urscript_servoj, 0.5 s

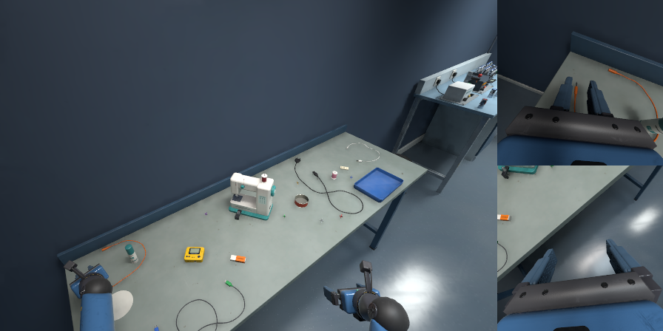R joints 16 -11 120 15 -72 158, 488 -277 148, 62 7 -78, 11 -99 0, 94. L joints 33 16 63 -38 -27 -135, 564 602 64, 52 67 -53, 79 -61 0, 30. Torso joints 776. Base. Camera 118 2 896, 80 2 -60, 3 -100 0
servoj([0.2793, -0.1931, 2.0872, 0.2542, -1.2615, 2.7566]) # right
rq_move(0) # right
servoj([0.5725, 0.2745, 1.1008, -0.6575, -0.4799, -2.3573]) # left
rq_move(173) # left
set_torso([0.776])
set_base([0.000, 0.000, 0.0000])

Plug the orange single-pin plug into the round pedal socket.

servoj([0.2817, -0.1945, 2.0887, 0.2563, -1.2617, 2.7545]) # right
servoj([0.5749, 0.3952, 0.7821, -1.0324, -0.3712, -1.9358]) # left
rq_move(194) # left
set_base([0.000, 0.000, -0.0001])
